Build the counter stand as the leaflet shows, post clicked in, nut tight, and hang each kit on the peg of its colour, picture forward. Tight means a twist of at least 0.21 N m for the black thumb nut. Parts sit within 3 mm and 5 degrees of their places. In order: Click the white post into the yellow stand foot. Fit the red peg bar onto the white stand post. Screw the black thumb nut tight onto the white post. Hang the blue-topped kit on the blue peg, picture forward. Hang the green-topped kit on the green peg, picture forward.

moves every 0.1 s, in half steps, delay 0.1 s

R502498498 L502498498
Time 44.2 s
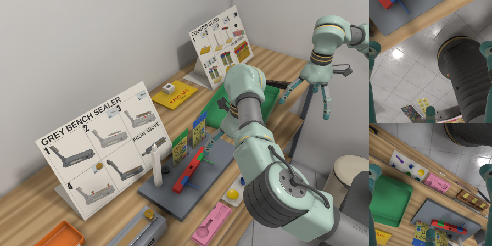C541 R597659451500600500443500418142t500418647i571541647m429541647e657625479 L533664399500600500557500582142t500582647i571459647m429459647e540617329

R502494498 L502494498
R502482498e496486500 L502484498e500488506
R502466498e496470498 L502466498e500472504
R500448496e496452498 L502448498e500456504
R502436496e496442496 L502436496e502444506
R502434496e496440496 L502434496e502442506
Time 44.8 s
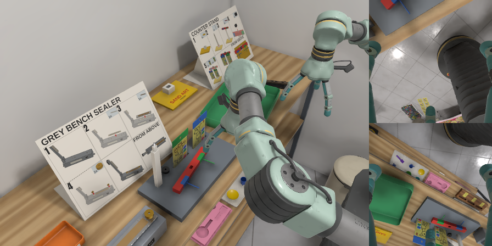C541 R597653451500600500443500418142t500418647i571541647m429541647e657618478 L533659399500600500557500582142t500582647i571459647m429459647e540611329

R502438498e496444498 L502440496e502444506
R502444498e496448498 L502444498e500450506
R500448498e496450500 L500448498e500452506
R500446498e496448498 L500446498e500450506
R502444498e496448498 L502446498e500450506
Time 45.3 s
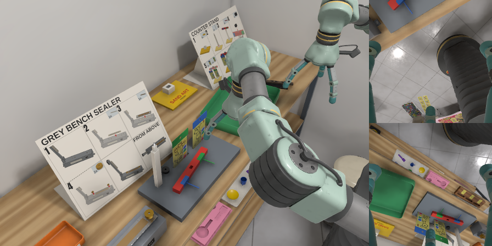C541 R597641451500600500443500418142t500418647i571541647m429541647e657606478 L533647399500600500557500582142t500582647i571459647m429459647e540599330

R502446498e496450500 L502446498e500452506
R502446496e496452500 L502446498e500452506
R502452496e494454502 L502452496e498454504
R502464496e494464504 L502464496e494462504
R502480498 L502480496
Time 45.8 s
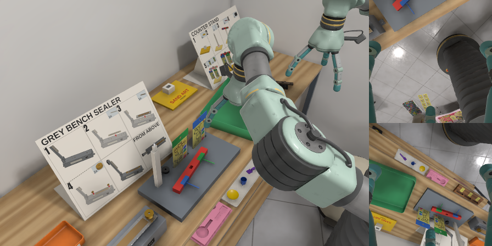C541 R597630451500600500443500418142t500418647i571541647m429541647e657596478 L533636399500600500557500582142t500582647i571459647m429459647e540589329

hold
L502498498
hold
hold
hold
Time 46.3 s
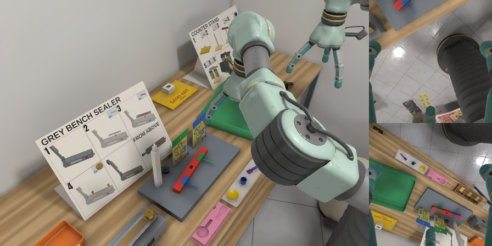C541 R597629451500600500443500418142t500418647i571541647m429541647e657595479 L533635399500600500557500582142t500582647i571459647m429459647e539588329

hold
B500499503
B502495510
B503490519
B505486527
B506482536
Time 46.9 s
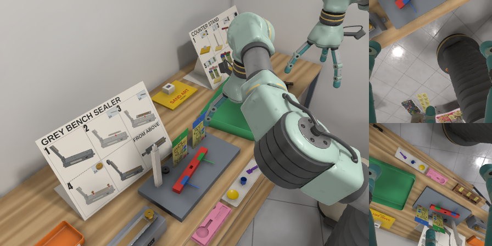C541 R595629451500600500446500416142t500418647i571541647m429541647e654595481 L532635396500600500554500584142t500582647i571459647m429459647e541588328

B508478544
B510474552
B511471559
B512468566
B514465571
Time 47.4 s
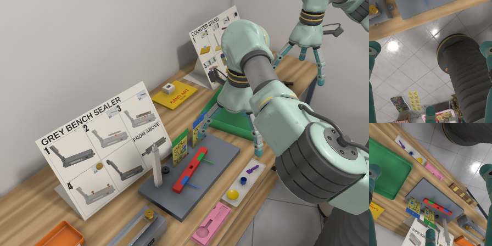C541 R579629451500600500463500407142t500418647i571541647m429541647e627595493 L527635386500600500537500593142t500582647i571459647m429459647e551588319

B515463575
B515461579
B516460582
B517459583
B517459584
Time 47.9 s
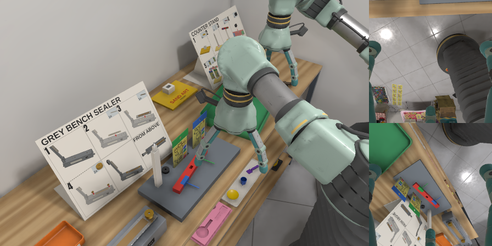C541 R555629446500600500491500400142t500418647i571541647m429541647e589595500 L525635369500600500509500600142t500582647i571459647m429459647e566588311

B517459584
B516460583
B515461580
B515462576
B514464572
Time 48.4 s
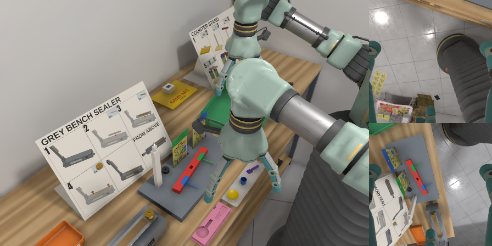C541 R535629435500600500518500402142t500418647i571541647m429541647e557595497 L526635352500600500481500598142t500582647i571459647m429459647e581588308

B513467568
B512470562
B510473555
B508476547
R506496498 B507480539
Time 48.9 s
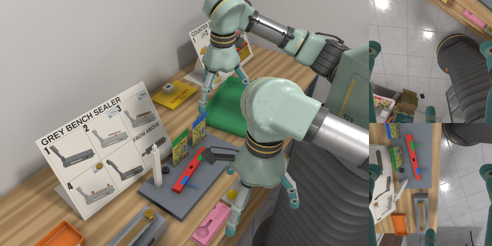C541 R519629420500600500543500410142t500418647i571541647m429541647e523595484 L532635338500600500457500590142t500582647i571459647m429459647e597588309

B506484531
B504489522
B502494513
hold
hold
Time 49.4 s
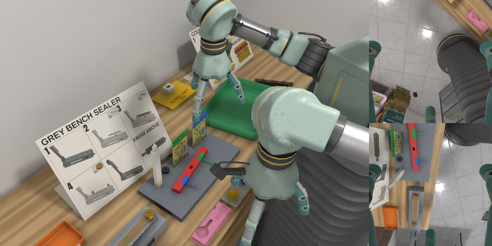C541 R515629414500600500551500414142t500418647i571541647m429541647e515595479 L535635333500600500449500586142t500582647i571459647m429459647e601588310

hold
hold
hold
hold
hold
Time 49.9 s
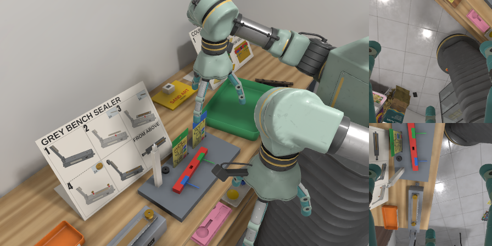C541 R515629413500600500551500414142t500418647i571541647m429541647e515595479 L535635333500600500449500586142t500582647i571459647m429459647e601588310

hold
R494504500500494500500t500502500i499499500m501499500
R484512501500488500500t500504501i495497502m505497502
R474520502500484500500t500513504i483490505m517490505
R470522502500482500500t500504500i497498500m503498500
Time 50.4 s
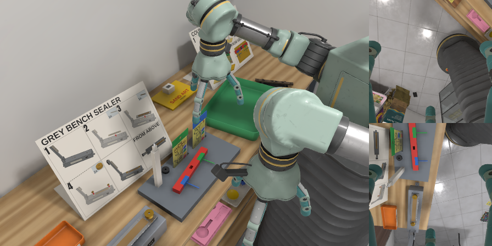C541 R513630413500600500554500416142t500421647i568539648m432539648e515596480 L535635333500600500449500586142t500582647i571459647m429459647e601588310

R470522504500480500500i500500498m500500498
R470522504500480502500t500499498i504503497m496503497
R472522504500482502500t500501499i500500498m500500498
R472522502500482500500t500504499i498499499m502499499
R472522502500482500500t500505499i497498499m503498499
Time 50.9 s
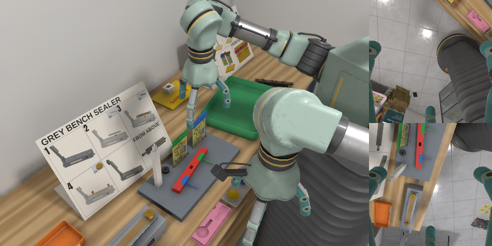C541 R506636414500600500565500424131t500427647i563537647m437537647e514598481 L535635333500600500449500586142t500582647i571459647m429459647e601588310

R470522502500480500500i496498500m504498500
R470522502500480502500t500503500i496498500m504498500
R470520502500480502500t500506500i496497500m504497500
R472520502500482500500t500508500i496497500m504497500
R472520502500482500500t500506500i496497500m504497500
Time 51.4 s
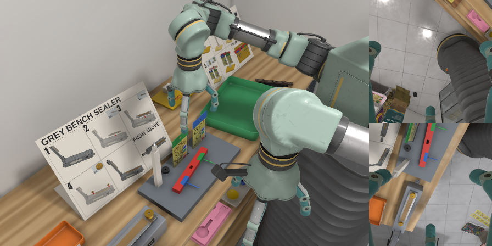C541 R500640414500600500574500433119t500433646i558534647m442534647e514600481 L535635333500600500449500586142t500582647i571459647m429459647e601588310

R472522502500482500500t500506500i495498500m505498500
R470522502500482502500t500503500i495498500m505498500
R472522504500482502500t500506500i495498500m505498500
R472520502498480500500t500507500i496497500m504497500
R472522502500480500500i496497500m504497500
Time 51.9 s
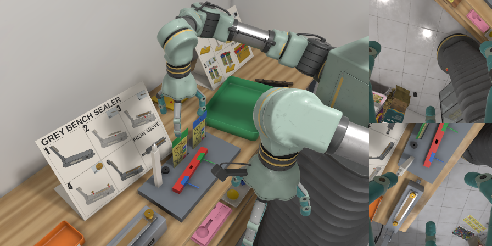C541 R494645415500600500582500443103t500442646i552530646m448530647e513602481 L535635333500600500449500586142t500582647i571459647m429459647e601588310

R472522502500480500500t500503500i496497500m504497500
R472522502500482502500t500504500i495497500m505497500
R472522502500482500500t500503500i495498500m505498500
R470522502500480500500t500506500i495498500m505498500
R470522502500480500500i495497500m505497500
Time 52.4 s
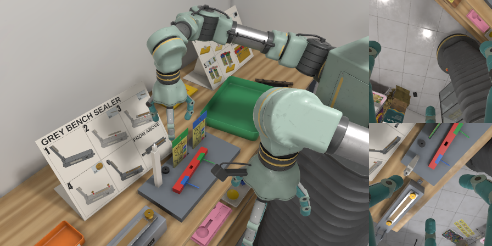C541 R487650415500600500589500455088t500449646i545526646m455526646e512604480 L535635333500600500449500586142t500582647i571459647m429459647e601588310

R472522502500480502500t500504500i496497500m504497500
R472524502500480502500t500505500i496497500m504497500
R472524502500480502500t500505500i496497500m504497500
R470524502500480500500t500505500i496498500m504498500
R472526504500480500500t500505500i496498500m504498500
